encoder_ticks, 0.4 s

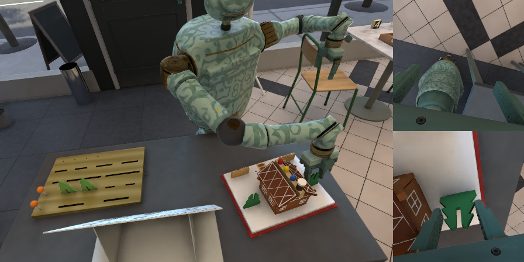R joints 84 5 -83 64 98 -105 -68, 583 -17 59, 15 -5 -99, 33 94 0, 49. L joints 137 103 -112 132 146 -137 144, 298 433 200, -1 0 -100, 88 -48 0, 110. Torso joints 297. Base. Camera 736 -600 763, -61 40 -69, 60 80 -7
3004,2101,1105,2780,3168,850,1272,49,3610,3217,775,3550,3714,493,3691,110,297,0,0,2048

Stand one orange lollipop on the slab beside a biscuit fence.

3010,2103,1107,2785,3176,843,1277,49,3610,3218,775,3550,3713,494,3690,110,297,0,0,2048
